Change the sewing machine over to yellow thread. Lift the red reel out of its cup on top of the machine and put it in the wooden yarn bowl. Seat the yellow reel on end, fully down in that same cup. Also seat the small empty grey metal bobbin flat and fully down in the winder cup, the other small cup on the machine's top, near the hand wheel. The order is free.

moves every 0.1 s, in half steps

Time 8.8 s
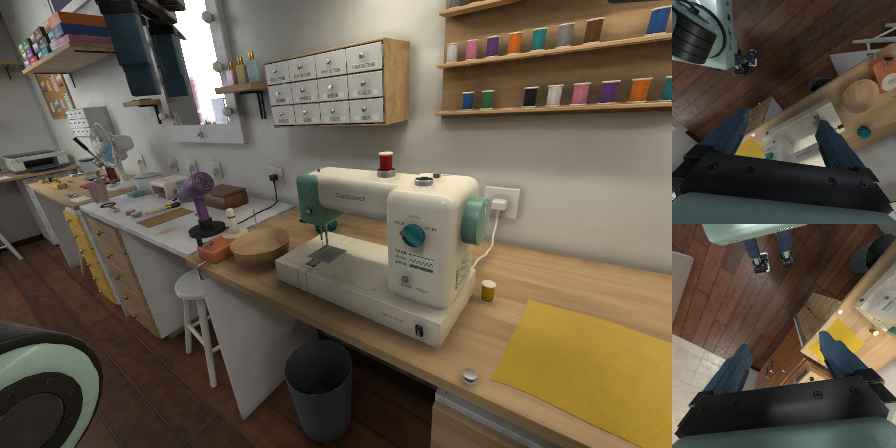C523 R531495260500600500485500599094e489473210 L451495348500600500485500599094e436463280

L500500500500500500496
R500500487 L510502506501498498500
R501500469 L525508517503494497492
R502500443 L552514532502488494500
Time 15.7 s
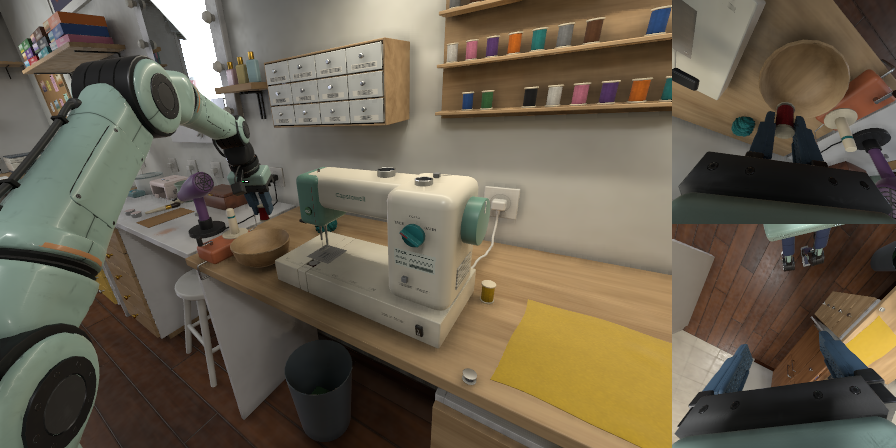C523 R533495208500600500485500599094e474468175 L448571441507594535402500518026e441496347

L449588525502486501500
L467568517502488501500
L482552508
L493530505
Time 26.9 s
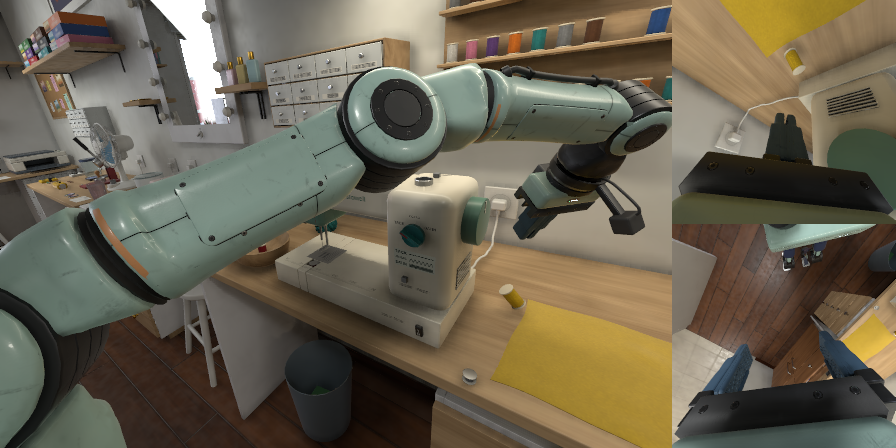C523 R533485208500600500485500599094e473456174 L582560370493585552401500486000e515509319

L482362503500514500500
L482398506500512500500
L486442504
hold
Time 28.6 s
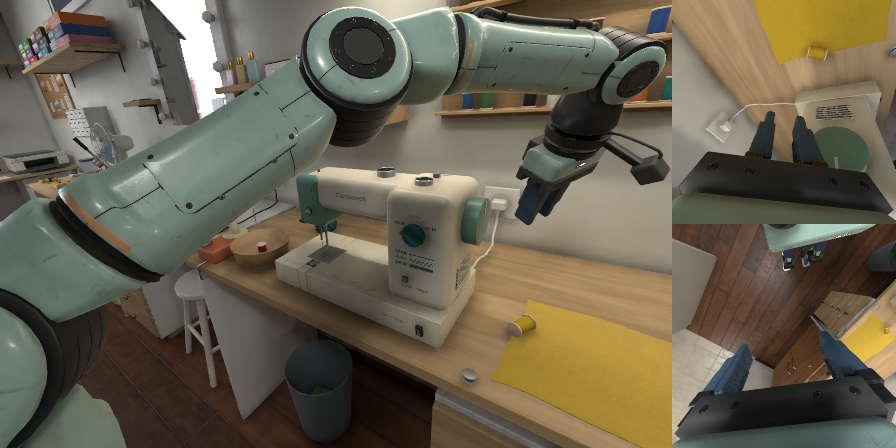C523 R533485208500600500485500599094e473456174 L582554364502591541410519462027e508498322

L505540476484462470506
L505540476484462470500
L504542474484462470506
L504540477482462472500
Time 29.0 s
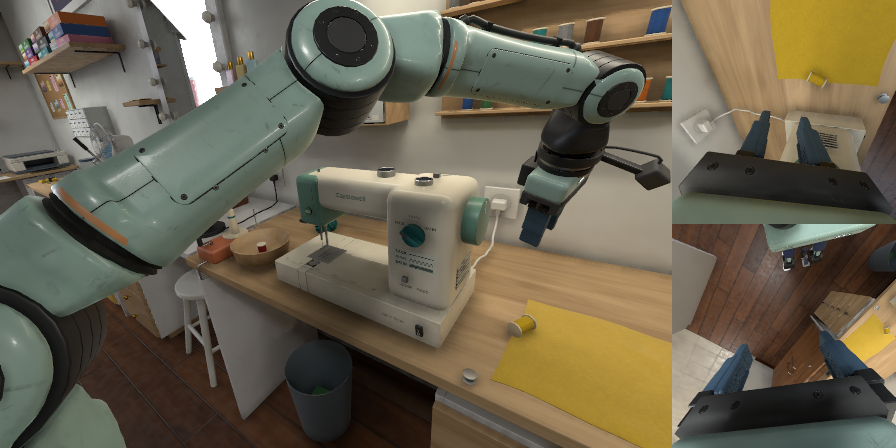C523 R533485208500600500486500599094e473456174 L583560360510594533424529441039e504495324

L504540477482462472506
L503540479482462472500
L504540477484462470506
L504540477484462470500
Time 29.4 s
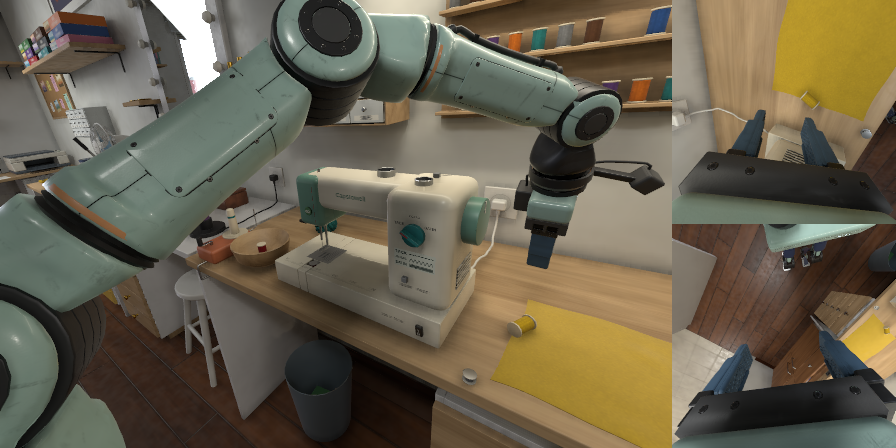C523 R533485208500600500485500599094e473456174 L583567356518594527444533424051e501492326

L503540479484462470505e481490513
L503540479482464472500e482492511
L501540480482464472500e485490508
L504538480482464472500e494484492
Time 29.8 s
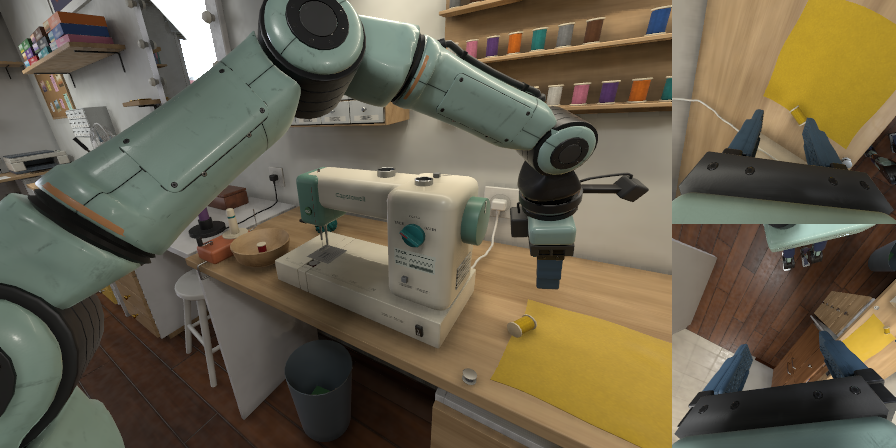C523 R533485208500600500486500599094e473456174 L584573353529593524467533412056e498491327

L503538481484464473500e509476468
L501540480484464473500e520472443
L500538484484464473500e528472431
L496536489484462470500e528480434
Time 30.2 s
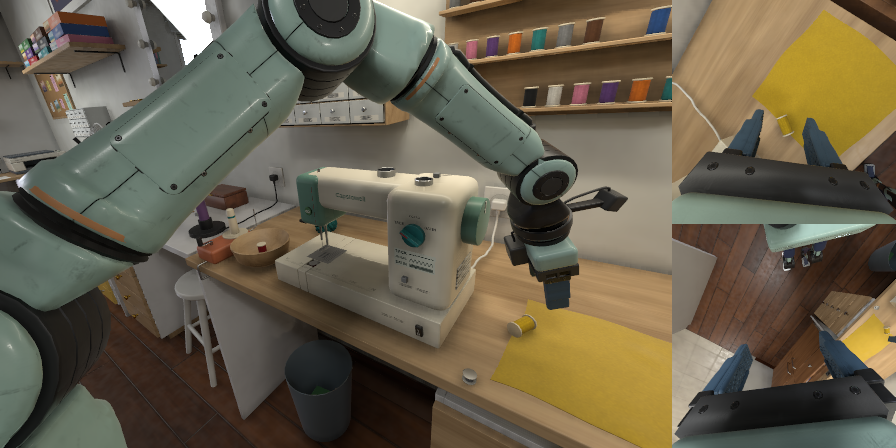C523 R533485208500600500485500599094e473456174 L584580349538590521490527404056e501487321

L495534493484462470500e526490446
L494536498485460471500e523498459
L493538499485462471500
L490538502485462471500
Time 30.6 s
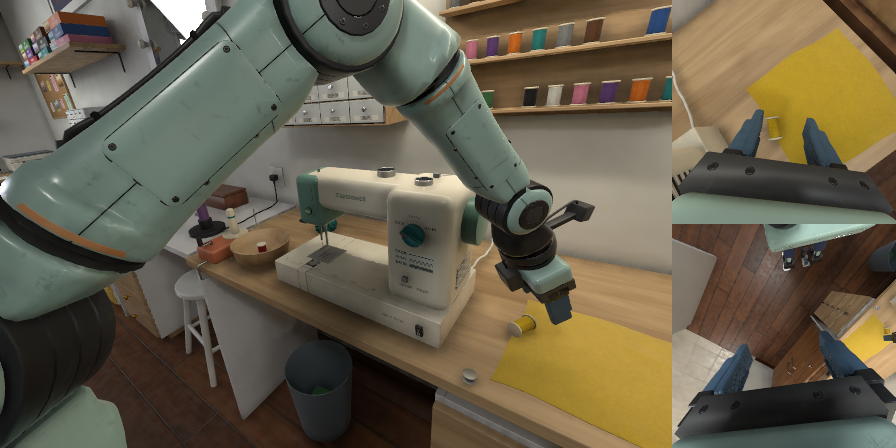C523 R533485208500600500486500599094e473456174 L583586348548585523515518403056e505486313

L486538507485462471500
L485534508485466474500
L485528511487470478500
L488520511489476482500
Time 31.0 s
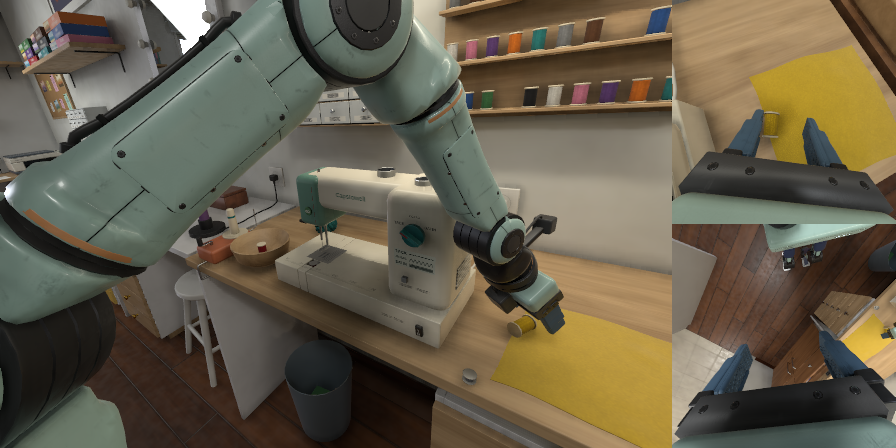C523 R533485208500600500486500599094e473456174 L581592349555579526536506407056e506487313

L491514511492482488500
hold
L497504503498496496500
hold
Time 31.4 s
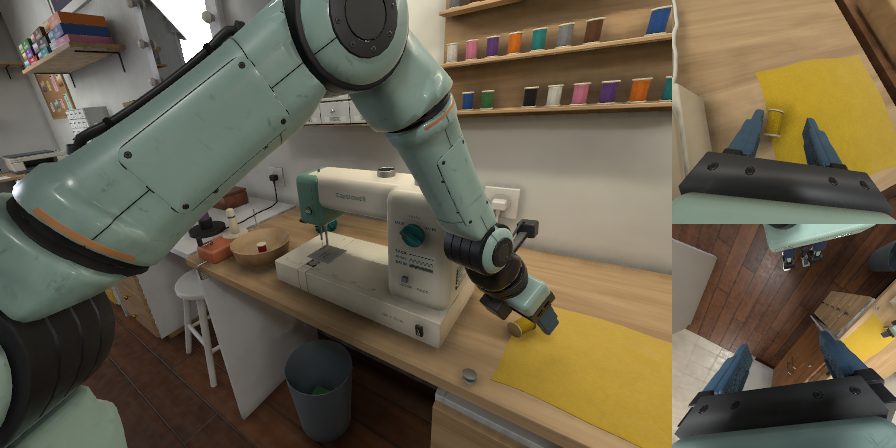C523 R533485208500600500485500599094e473456174 L580593351557577528543500410056e505488315

hold
hold
L495510506e494506519
L490520515e491514532
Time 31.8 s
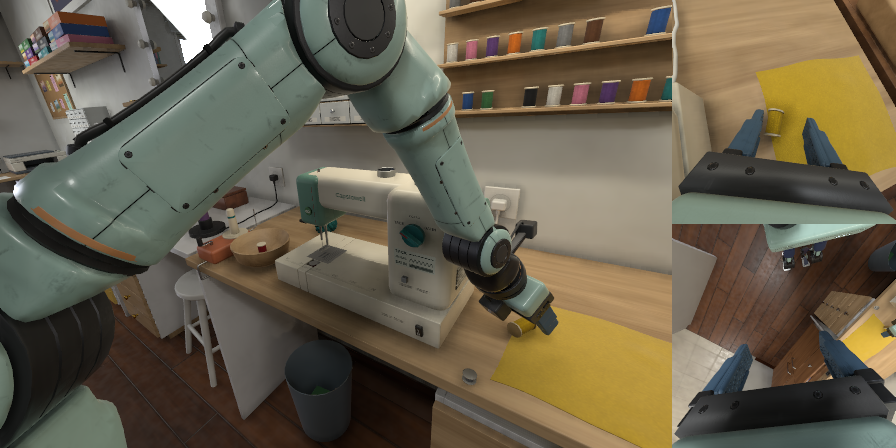C523 R533485208500600500485500599094e473456174 L580594351558577528543500410056e505489316

L487532518e492524540
L490540515e497530537
L495540509e501530530
L499534504e504526522
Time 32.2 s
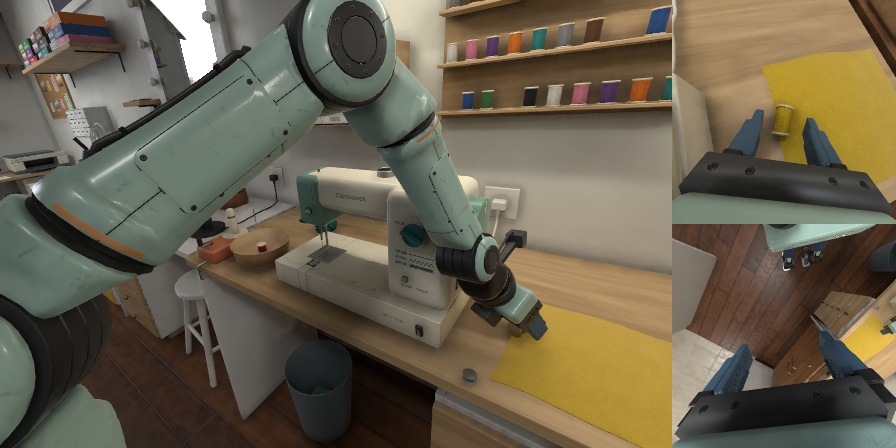C523 R533485208500600500486500599094e473456174 L578599353558577528543500410056e504493322

L500524500
hold
hold
L497502500500500500460
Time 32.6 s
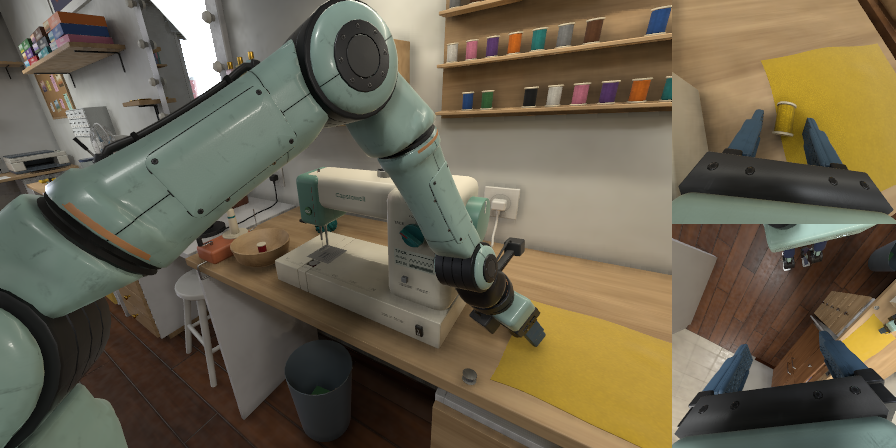C523 R533485208500600500485500599094e473456174 L578602354558577528543500410056e505495324

L500500500500500500460
L500500500500500500460
L500500500500500500475
L500500500
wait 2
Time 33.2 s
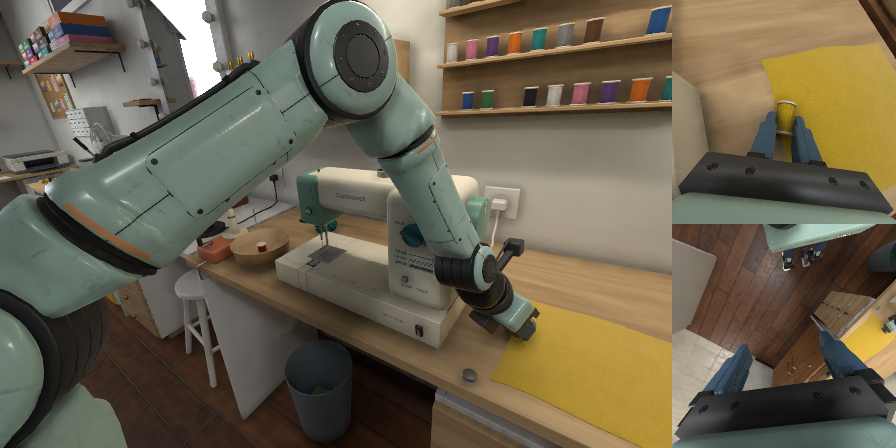C523 R533485208500600500486500599094e473456174 L578602354558577528543500410024e505495324

L505484497502502501500
L509468492503504505500
L516448485509514511500e500464460
L519438482516522519500e505458439
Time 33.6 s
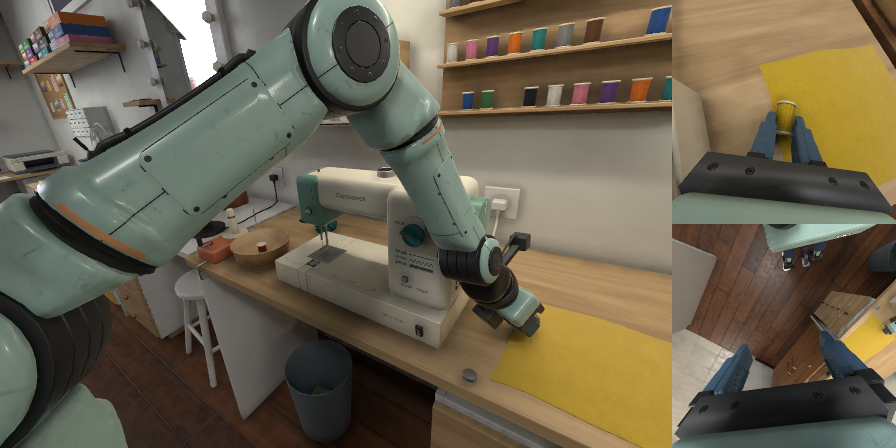C523 R533485208500600500486500599094e473456174 L579599352557577528541503409024e505492321

L520430477520528523500
L522426474522532527500
L518418479523532528500
L512414484523532528500
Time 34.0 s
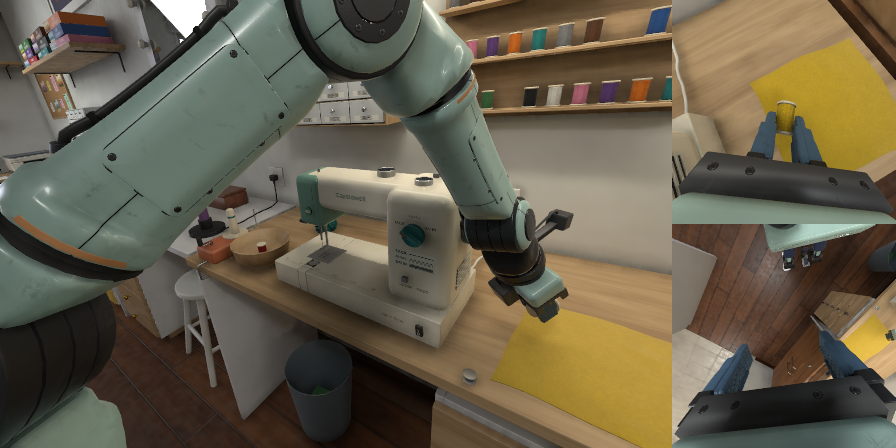C523 R533485208500600500485500599094e473456174 L582589349552581528526516405024e507485307

L501414493525532529500
L492414501525534529500e488466447
L486414507525534529500
L481416513523534528500
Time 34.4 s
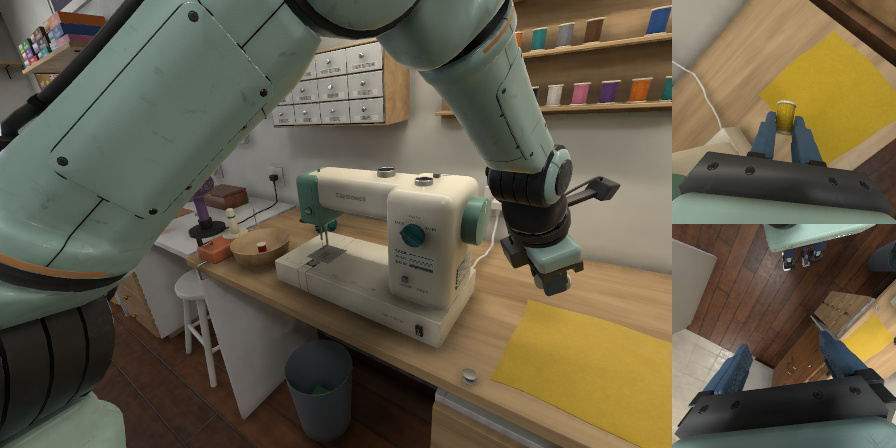C523 R533485208500600500485500599094e473456174 L582573348543585530501533406024e506480297

L477416514523532528500
L474418517523532528500
L473418519525534529500
L472418520525534529500
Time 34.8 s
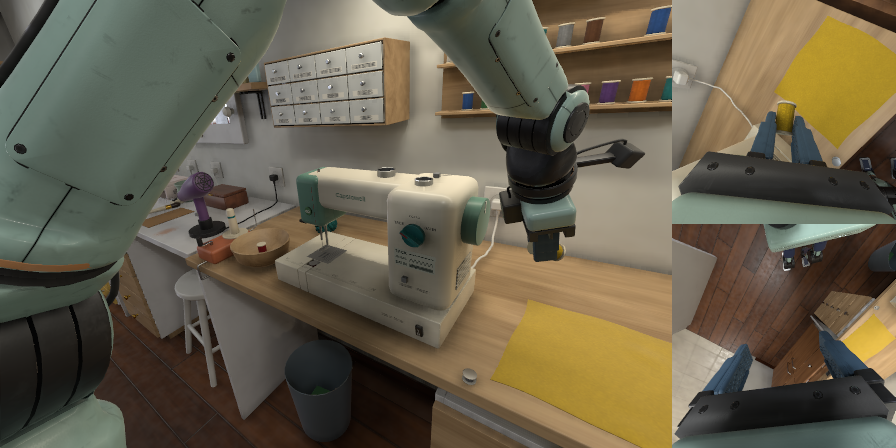C523 R533485208500600500486500599094e473456174 L578559351535587535478544413024e501474294

L470420522525534529500
L470418522523534528500
L468420525523532528500
L465420528523532528500
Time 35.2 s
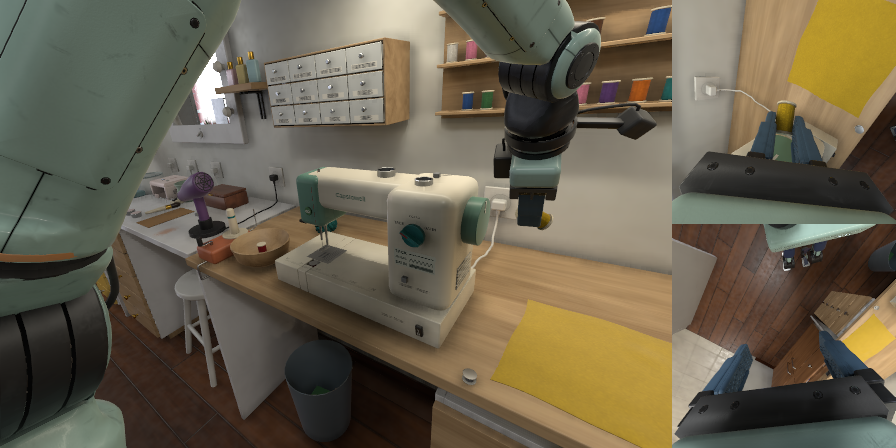C523 R533485208500600500485500599094e473456174 L574548354529587539457549424024e497470293

L462424528525534529500
L458426533525534529500
L457430534525534529500
L452434538523532528500
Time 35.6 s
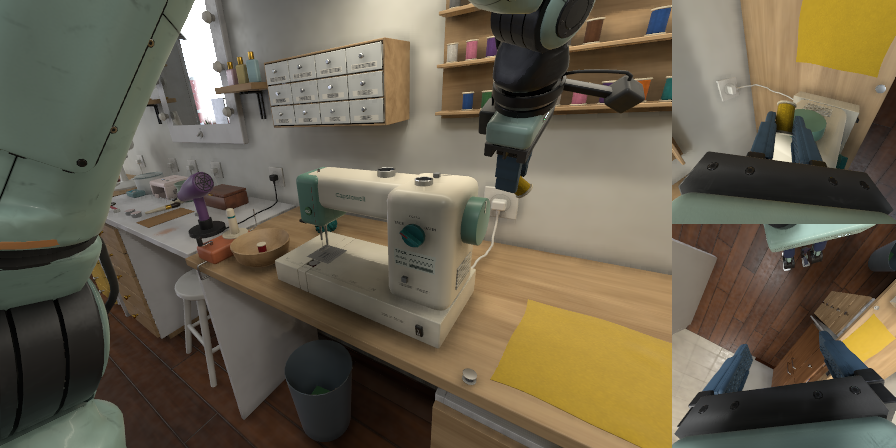C523 R533485208500600500485500599094e473456174 L567534359523585547434549443024e491466293

L448440542523532528500
L442446545523534528500
L438456550525534529500
L436464553525534529500
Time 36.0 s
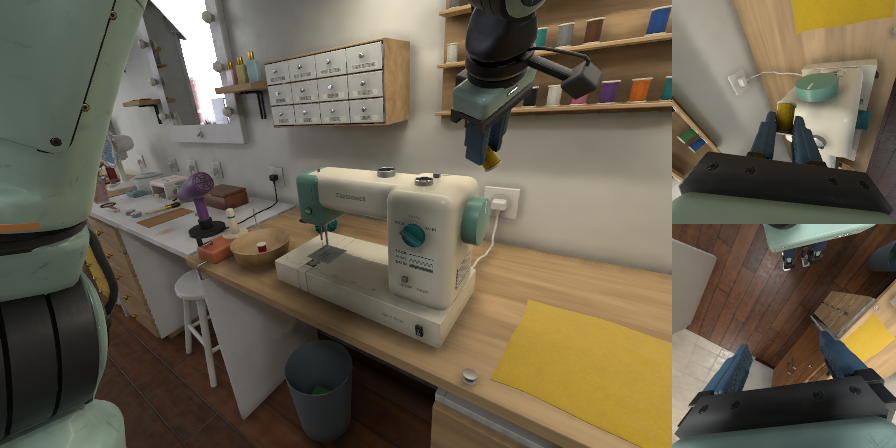C523 R533485208500600500486500599094e473456174 L558524366519582554418544464024e484462296

L433476553523534528500
L432486555523532528500
L430496556523532528500
L430502556525532529500e444486531
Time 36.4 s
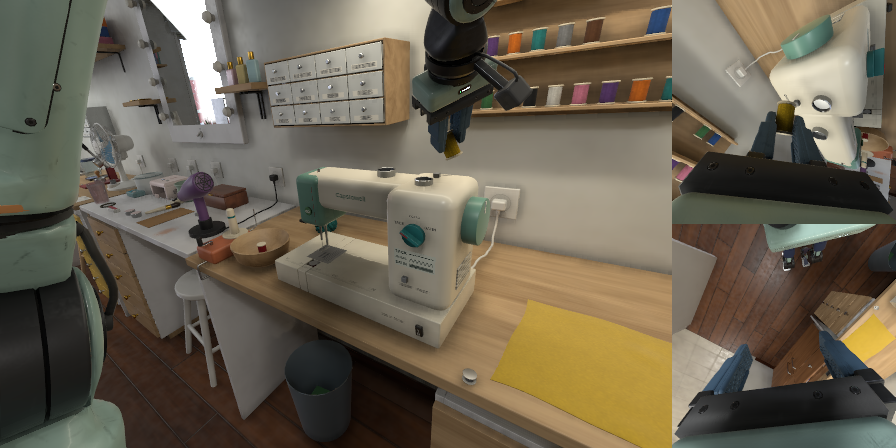C523 R533485208500600500485500599094e473456174 L547521375518577562407533486024e475459299

L432506557525534529500e441488534
L433508556523534528500e440490536
L434512554523534528500
L436512553522532527500
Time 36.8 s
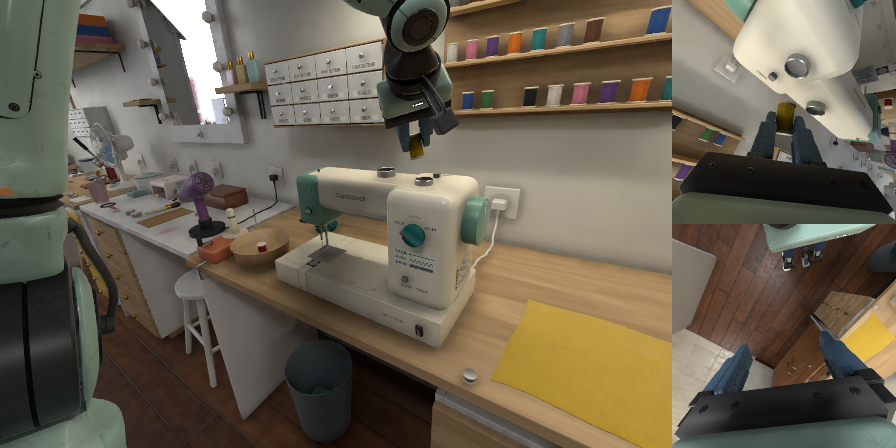C523 R533485208500600500485500599094e473456174 L537522383518571568402520505024e466457305

L441514547520530525500
L449514541519526521500
L465514528515520516500
L480514517511512512500
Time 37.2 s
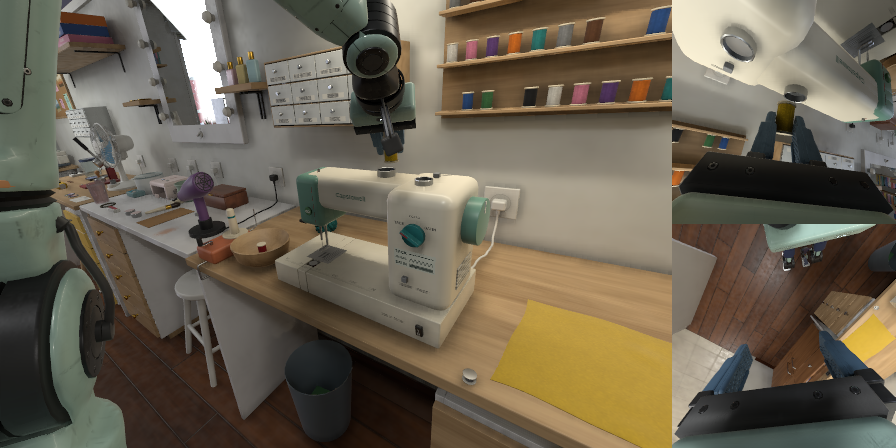C523 R533485208500600500486500599094e473456174 L527525391521565573403504524024e461456306

L491510508
L496506505502504504500
L499502502500502500500
hold
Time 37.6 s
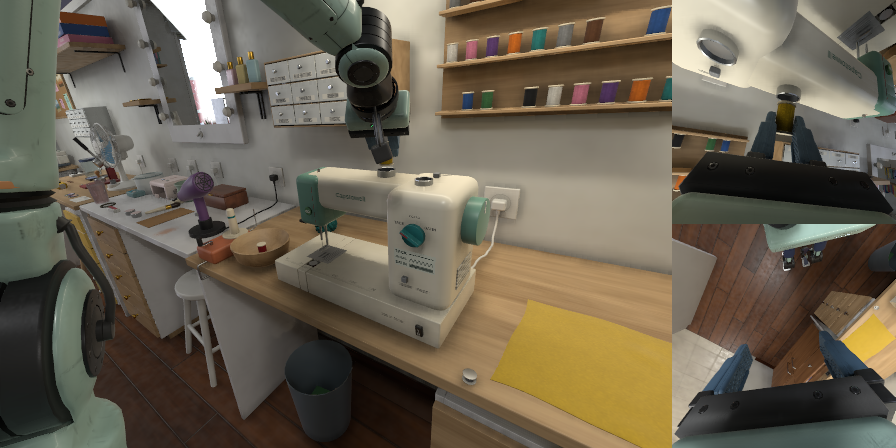C523 R533485208500600500485500599094e473456174 L526526393521564574404500527024e461456306

hold
hold
L500502500
L500504503
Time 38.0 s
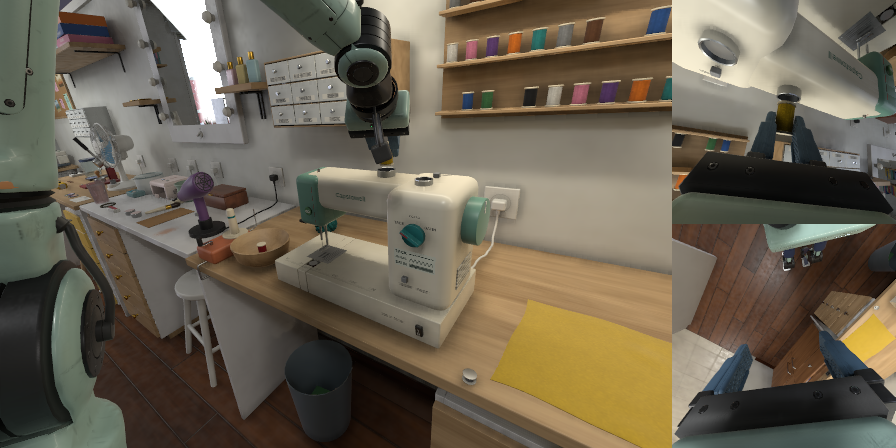C523 R533485208500600500485500599094e473456174 L526526392521564574404500527024e462456306

L499508504
L499512504
L499512502
L500514500e498504511
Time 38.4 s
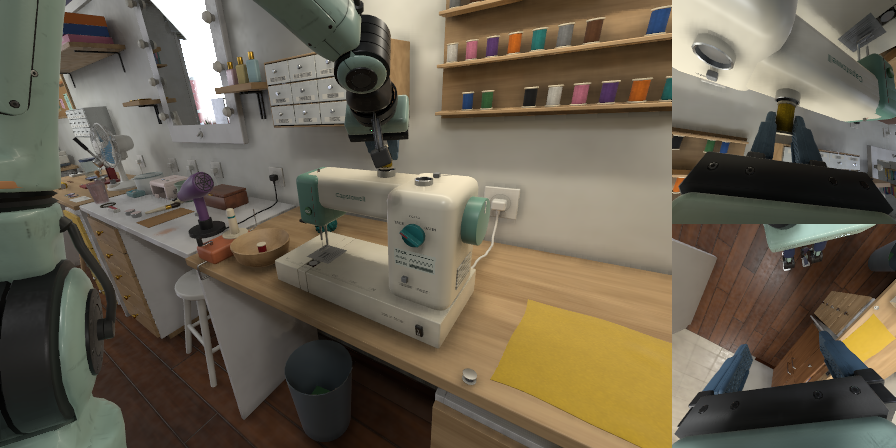C523 R533485208500600500485500599094e473456174 L526528393521564574404500527024e462457307

L500514500e497504513
L500514500
L500514500
L500514500
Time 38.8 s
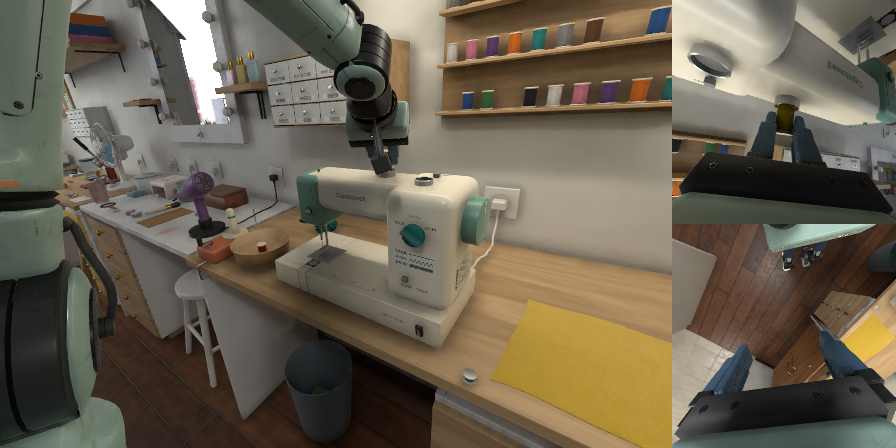C523 R533485208500600500485500599094e473456174 L526530393521564574404500527024e461457308

L500512500
hold
hold
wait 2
L500500500
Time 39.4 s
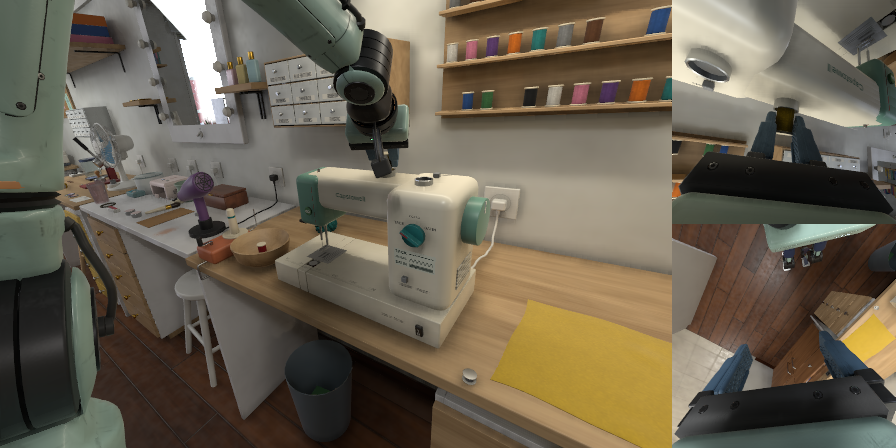C523 R533485208500600500485500599094e473456174 L526531393521564574404500527024e462457308

hold
hold
hold
L500500500500500500525
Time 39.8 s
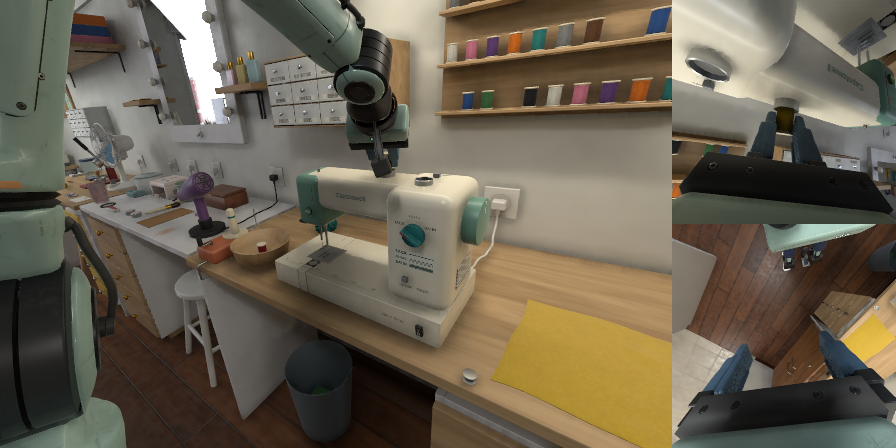C523 R533485208500600500486500599094e473456174 L526531393521564574404500527024e462458309

hold
hold
hold
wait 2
L500484500
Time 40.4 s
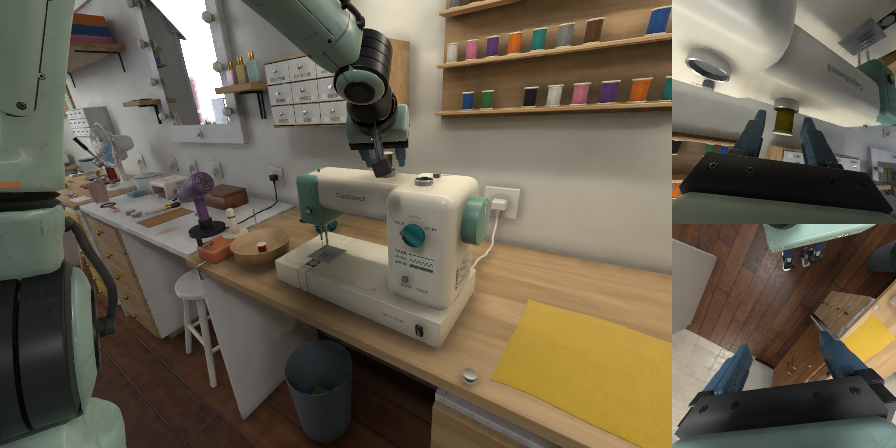C523 R533485208500600500485500599094e473456174 L526531393521564574404500527049e462458309

L500468497
L500452482497504503500
L500448460493506505497
L499466422488512508500
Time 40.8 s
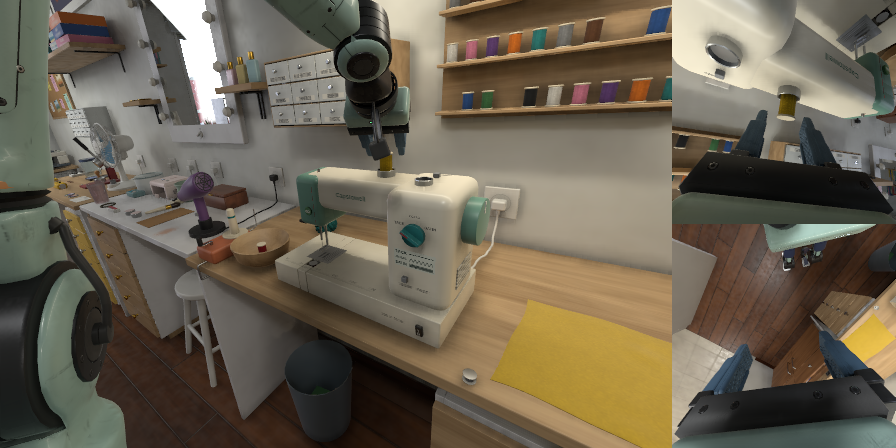C523 R533485208500600500485500599094e473456174 L526525391521565572404499529046e461456304

L498492390482516511497
L496522367480518511500e474482430
L497542360478518513500e470488443
L501562364478518513500e476492463
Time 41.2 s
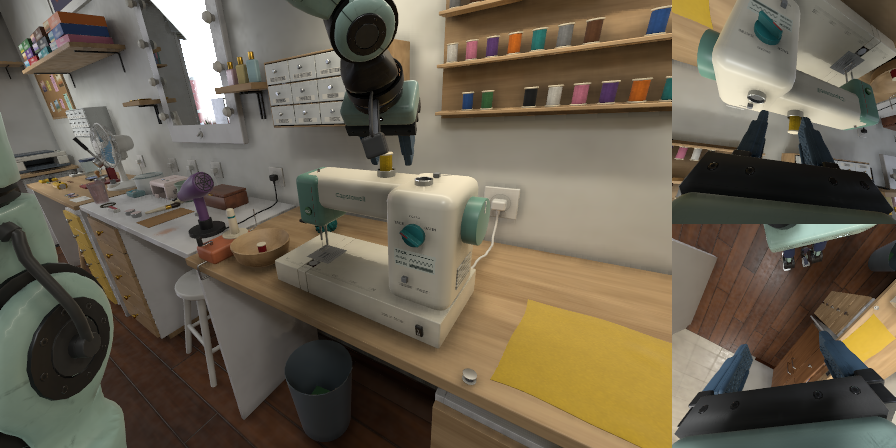C523 R533485208500600500485500599094e473456174 L526526372524573563407498538043e457453292

L506578371477518514495
L514594383477520514500
L520602398477520514500
L520594425482516511500e520510547
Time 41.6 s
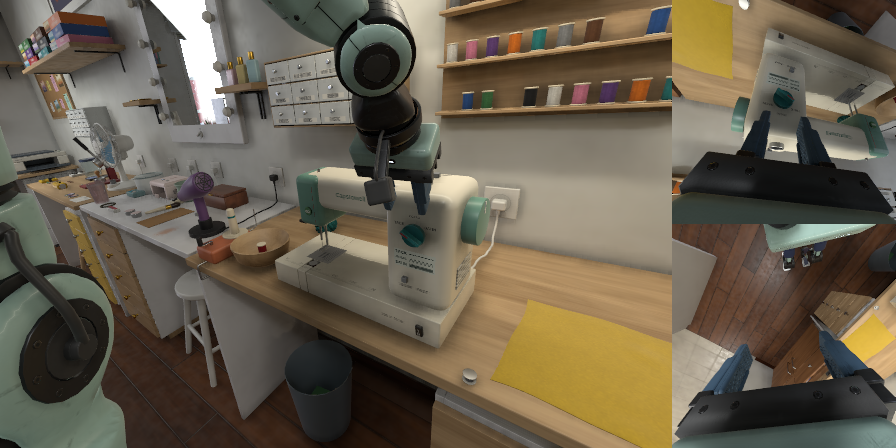C523 R533485208500600500485500599094e473456174 L528541350524583550413495549038e457453291

L519576448485512508500e517512560
L516560466489508506500e512514569
L517550475490508505497
L518546476492508503500e518516553
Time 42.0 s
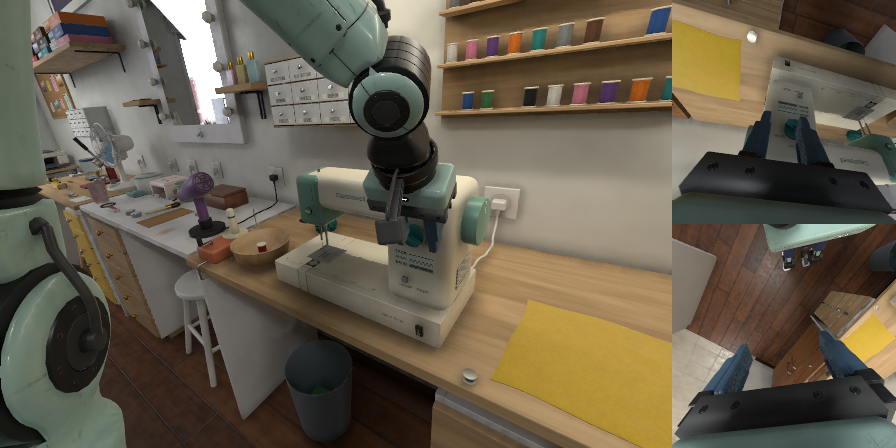C523 R533485208500600500485500599094e473456174 L531552344523587543416495554035e460455301

L521550476490508505500e539512513
L524560473489510506500e566510475
L526572473488510508500e588514460
L532582472486512507500
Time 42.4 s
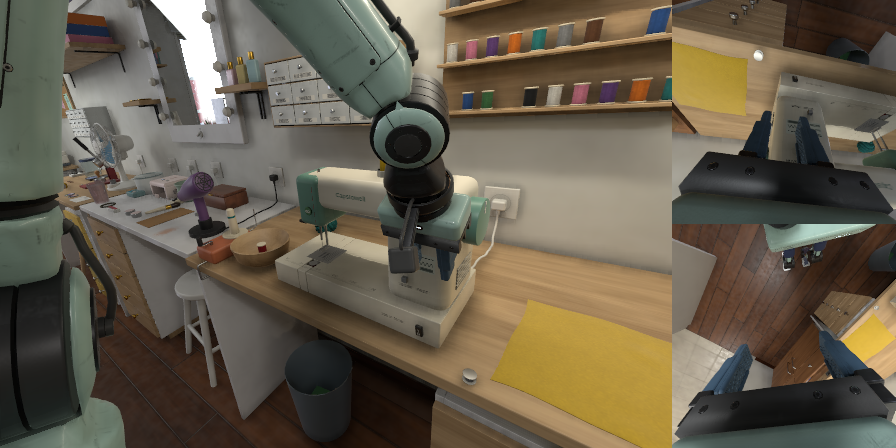C523 R533485208500600500486500599094e473456174 L534561340522590537419495558035e468457300

L543600471484514510500
L549616471481518510500
L552628468478518513500
L552626468478518510500
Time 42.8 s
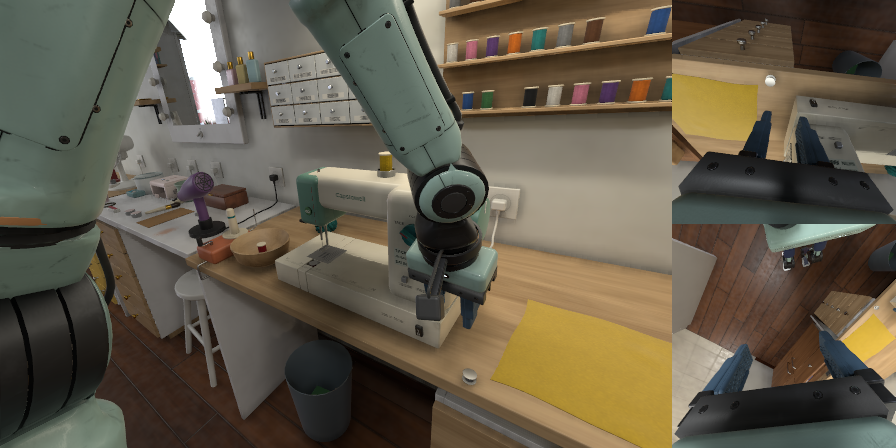C523 R533485208500600500485500599094e473456174 L542580335519595526425497566035e486464300

L548614472481516510500
L538598477482514508500
L526574485486512507500
L515552492490508505500
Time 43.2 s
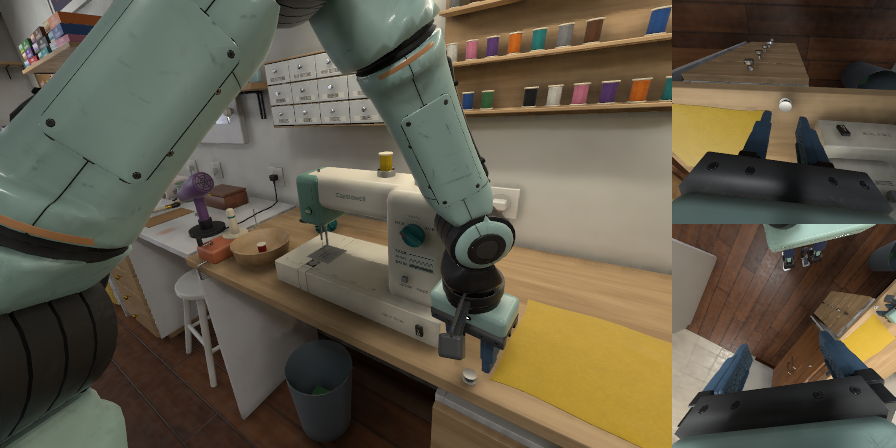C523 R533485208500600500485500599094e473456174 L548595332515598516430499572035e499476306

hold
L501512498
hold
hold
L499514502
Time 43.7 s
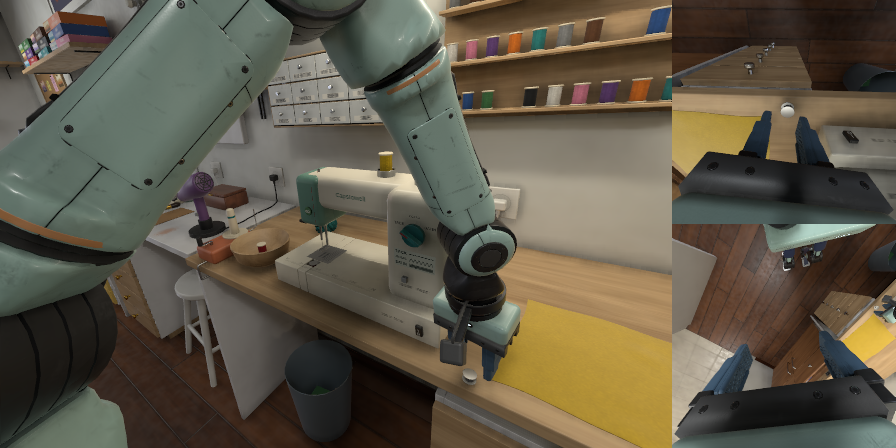C523 R533485208500600500486500599094e473456174 L549598331515598514431500572035e500478308

L496526505
L496536505
L497534503
L499522502
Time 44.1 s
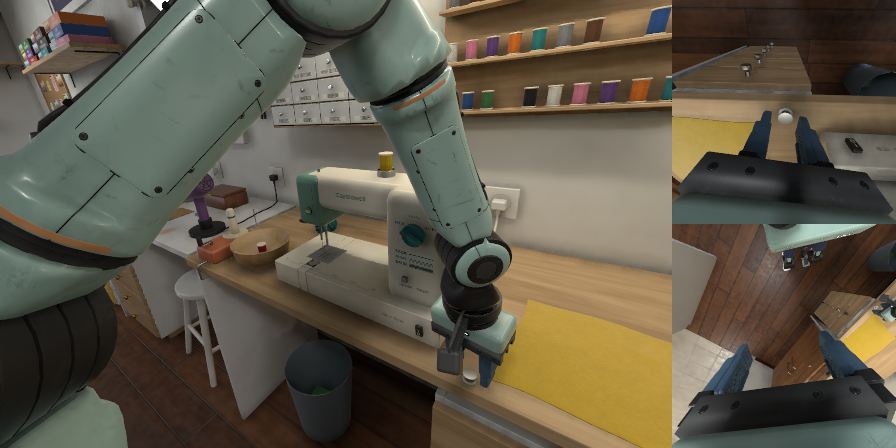C523 R533485208500600500485500599094e473456174 L548602332515598514431500572035e503481309

hold
hold
L500500500500500500464
hold
